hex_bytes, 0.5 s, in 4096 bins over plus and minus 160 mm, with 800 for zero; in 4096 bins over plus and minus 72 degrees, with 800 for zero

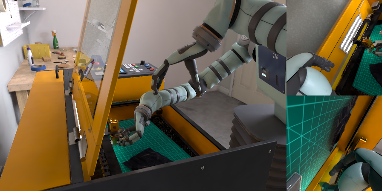R -76 417 655, -84 41 -35, 38 0 -92, 8, tips 13 24 103, 14 54 104, 5 36 61. L 80 177 501, 0 100 0, 100 0 -4, 81, tips 13 10 103, 18 -89 104, 3 -90 105. Camera 459, 0 36 93, 100 0 0

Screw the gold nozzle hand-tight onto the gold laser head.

7CE7AD878812800808E2A7F27EA8107F67FD81080A7FF8127FF800800800800800000800800800800800800800800800
